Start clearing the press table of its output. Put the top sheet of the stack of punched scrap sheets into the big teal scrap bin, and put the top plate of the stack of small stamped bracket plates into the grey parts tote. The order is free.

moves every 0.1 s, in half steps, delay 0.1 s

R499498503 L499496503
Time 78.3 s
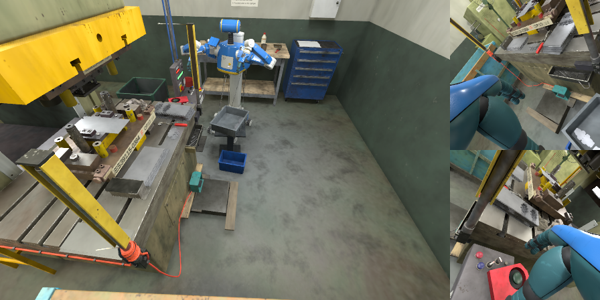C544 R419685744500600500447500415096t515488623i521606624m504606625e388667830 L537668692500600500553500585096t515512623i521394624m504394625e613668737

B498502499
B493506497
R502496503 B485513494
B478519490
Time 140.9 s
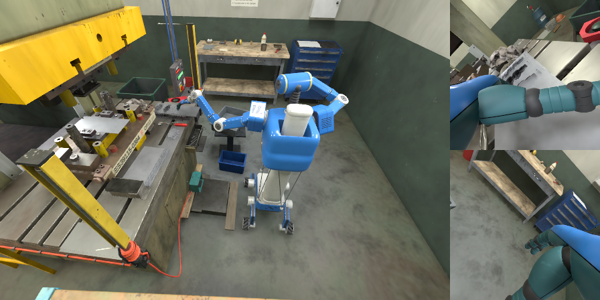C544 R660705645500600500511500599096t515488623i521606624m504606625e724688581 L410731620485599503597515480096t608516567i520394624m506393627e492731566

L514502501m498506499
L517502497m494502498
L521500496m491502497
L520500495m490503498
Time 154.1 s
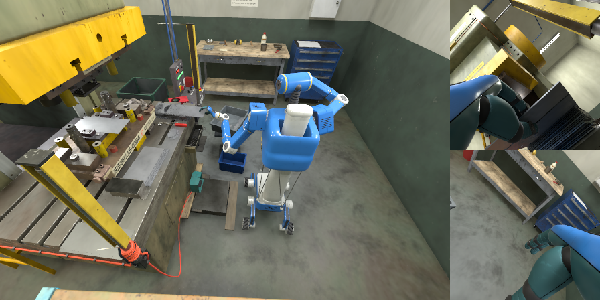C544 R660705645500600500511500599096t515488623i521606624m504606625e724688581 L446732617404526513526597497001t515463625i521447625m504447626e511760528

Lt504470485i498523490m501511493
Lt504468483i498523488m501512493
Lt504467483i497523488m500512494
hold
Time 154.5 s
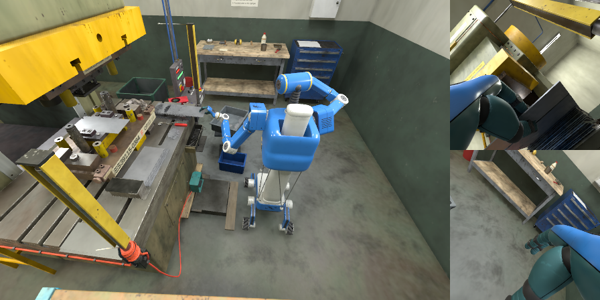C544 R660705645500600500511500599096t515488623i521606624m504606625e724688581 L446731617404526513526597497000t515461624i521450625m505449624e511760528

hold
hold
L499496498
L499492498
L497490499
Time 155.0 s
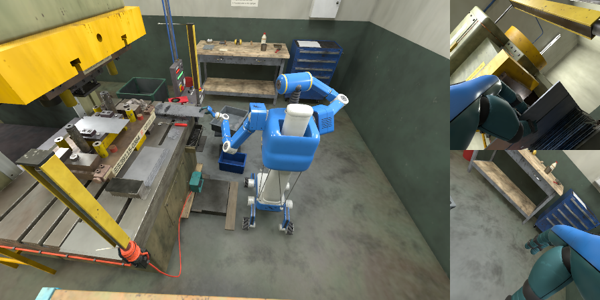C544 R660705645500600500511500599096t515488623i521606624m504606625e724688581 L446731617404525513525597496000t515462624i522450625m501449625e511760528

L493492500
L488494500
L486494499
L481494500e487492506
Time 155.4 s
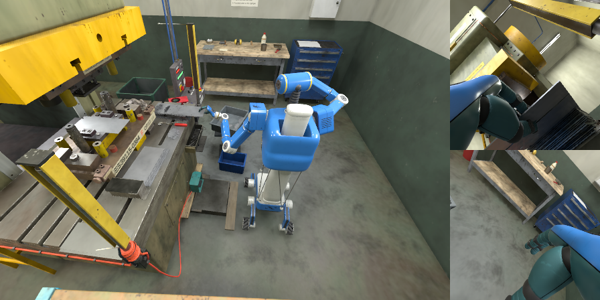C544 R660705645500600500511500599096t515488623i521606624m504606625e724688581 L444731617404526513525597496000t515462624i522450625m502449625e510760528

L477494500e484490505
L471494502
L471494502
L469494503
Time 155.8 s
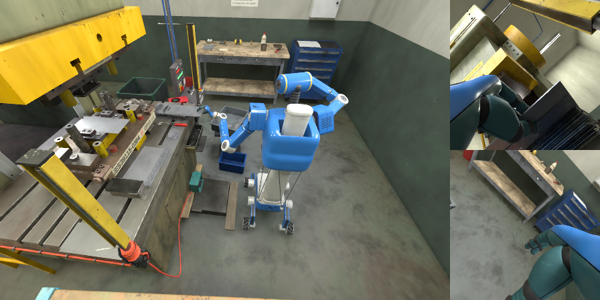C544 R660705645500600500511500599096t515488623i521606624m504606625e724688581 L440730618404526513525597496000t515462624i522450625m502449625e508758529

L469494503
L468494501
L468496501
L469496500
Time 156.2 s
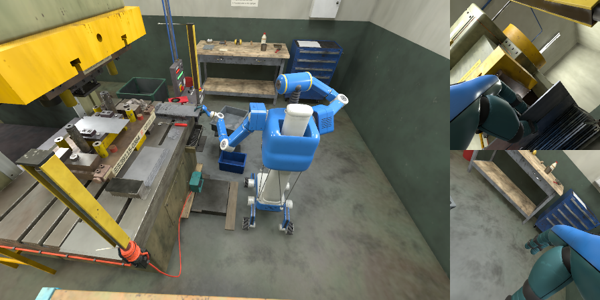C544 R660705645500600500511500599096t515488623i521606624m504606625e724688581 L433730618404526513525597497000t515462624i522450625m502450625e505756531

L469494500501500497500
L473494502
L478496502t503466482i497523487m503512493
L484496500
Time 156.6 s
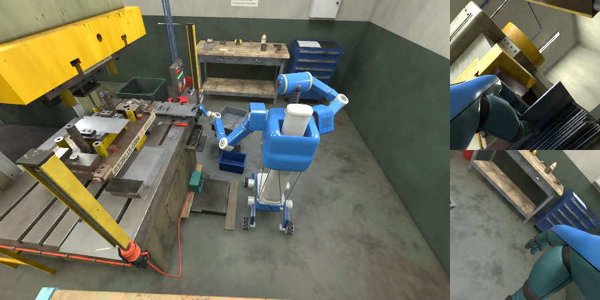C544 R660705645500600500511500599096t515488623i521606624m504606625e724688581 L427730619404526513526597497000t515462624i522450625m502449625e504755532

L487494498m502510494
Li498522488m497507496
hold
hold
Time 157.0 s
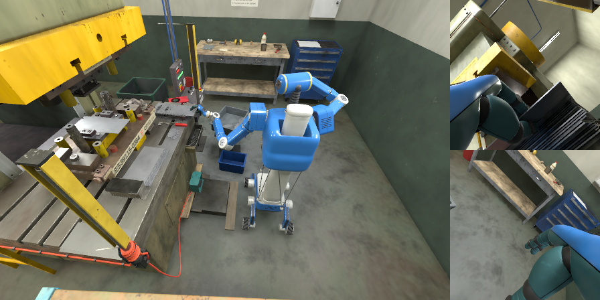C544 R660705645500600500511500599096t515488623i521606624m504606625e724688581 L425730619404526513526597497000t515463624i521451625m508450624e503754533

Lt505466483m499509496
hold
L501490497
L501480497m502510494
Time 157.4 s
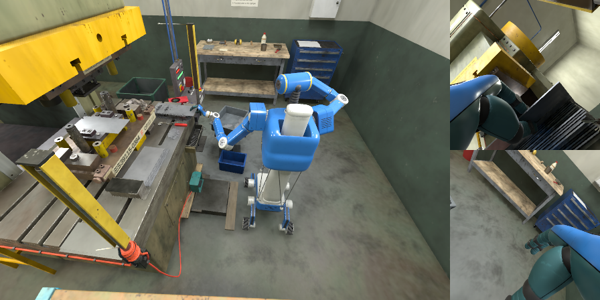C544 R660705645500600500511500599096t515488623i521606624m504606625e724688581 L425730619404526513526597497000t514463624i520451625m503450625e503754533

L502468499
L503460498
L510452497m499507496e488488503
L516444495
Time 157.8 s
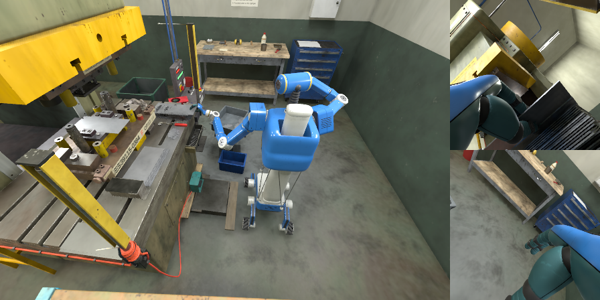C544 R659705645500600500511500599096t515488623i521606624m504606625e724688581 L425726620404527513527596497000t515463624i520451625m507451624e502753533

L520434495
L520430495
L518424496
L518416496
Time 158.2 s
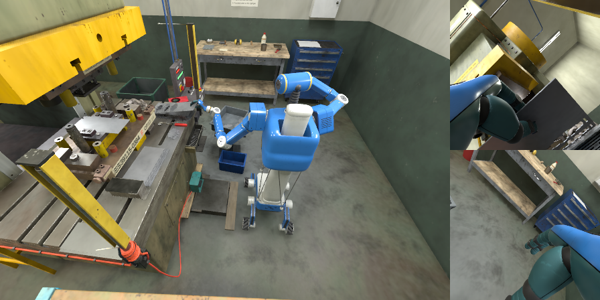C544 R660705645500600500511500599096t515488623i521606624m504606625e724688581 L428714619405527513527596497000t515462624i520451625m504450624e500751534

L517406497499500503500e476476519
L517402497e473472521
L516404495e472470524
L516402495e474468527
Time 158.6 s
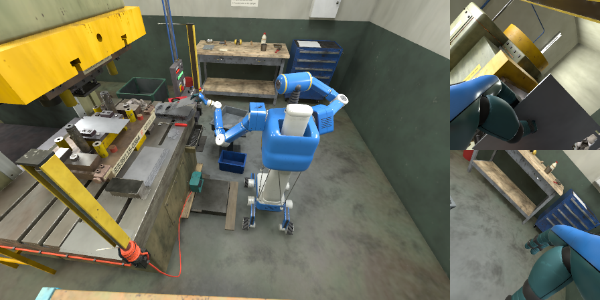C544 R660705645500600500511500599096t515488623i521606624m504606625e724688581 L431698619404526513526596496000t515461624i520450625m504449625e495747538

L514420496i498523487m500510495e480472524
L510450497
hold
Lt507467483m503512493
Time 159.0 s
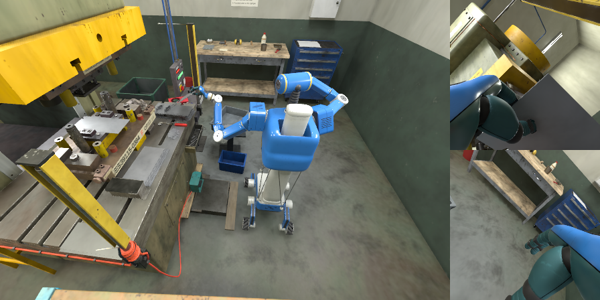C544 R660705645500600500511500599096t515488623i521606624m504606625e724688581 L432686619405527513527596496000t514461624i521451625m502448626e493743541

L502494496502500503500
hold
L505494497500500504500m498511494
hold
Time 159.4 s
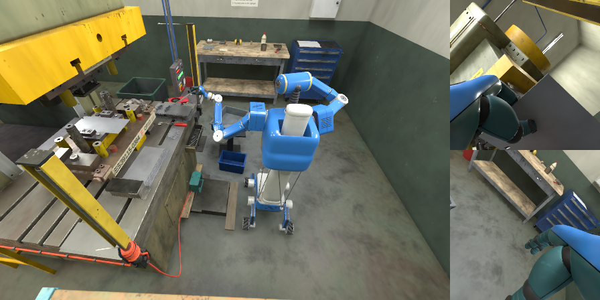C544 R660705645500600500511500599096t515488623i521606624m504606625e724688581 L432686619404527513526596497000t514461624i521451625m509448626e493743541

hold
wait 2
L504492495
L504490495t508467483m498512493
hold
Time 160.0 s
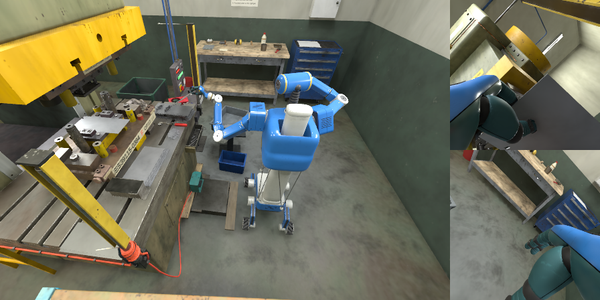C544 R660705645500600500511500599096t515488623i521606624m504606625e725688581 L432686619404526513526597496000t514461624i521451625m507448626e493743541

hold
R502494496 L505490497
R502486496e498486501 L505480497e499486503
R503472498e500472500 L505466497e498472501
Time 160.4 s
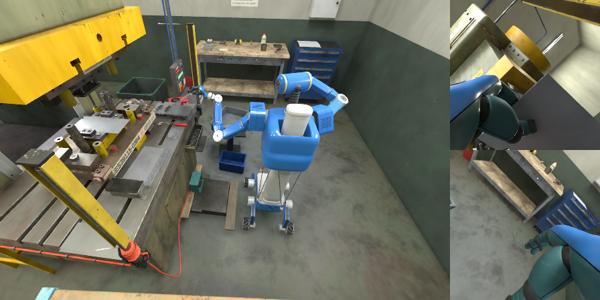C544 R660705645500600500511500599096t515488623i521606624m504606625e724688581 L432686619404526513526596496000t514462624i521451625m502448626e493743541

R503456498e500458500 L504452495e498458501
R504446495e497452502 L504442495e498454504
R504442495e498452504 L504438495e497452507
R503450498e497456502 L505444497e499454505
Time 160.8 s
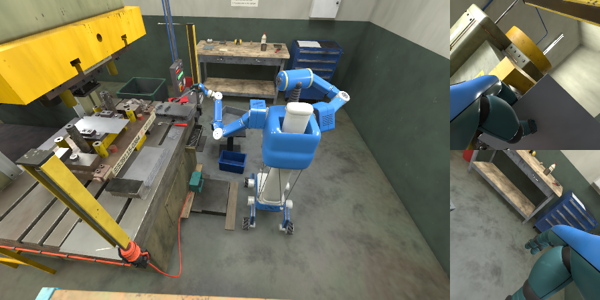C544 R659696645500600500511500599096t515488623i521606624m504606625e724678581 L432677619404526513526596496000t514462624i521451625m502448626e492734542

R503454498e497458502 L505450497e501456502
R503454498e498456501 L504450495e500454500
R504450495e498456501 L504448495e500454500
R504450495e498454501 L504448495e498452501
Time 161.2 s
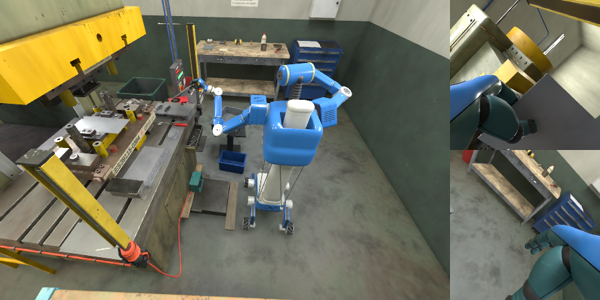C544 R660689645500600500511500599096t515488623i521606624m504606625e724672581 L433669619404526513526596496000t514462624i521451625m502448626e492728542

R502454496e498458501 L502450496e501454502
R503452498e498454501 L503448498m503513492e499452503
R503452498e498454501 L502448496e499454503
R505454497e498456501 L505450497e499456503
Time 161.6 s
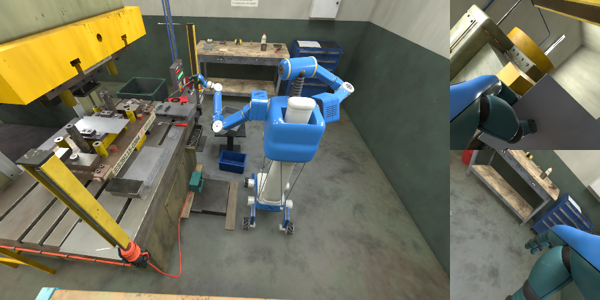C544 R659678645500600500511500599096t515488623i521606624m504606625e724661581 L432659619404526513526596496000t514462624i521451625m503448626e492717542

R504456495e498458501 L504450495e501456502
R504456495e498458501 L504450495e500454500
R502454496e498458501 L504450495e500454500
R503460498e498460501 L505456497e501458497
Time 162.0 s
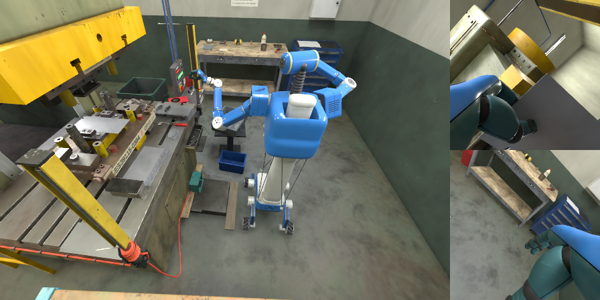C544 R660671645500600500511500599096t515488623i521606624m504606625e724655581 L432652619404526513526596496000t515462624i521451625m504448626e492710542

R503472498e500468500 L505468497e503466498
L505482497e502482496
R504496495 Le502494499
hold
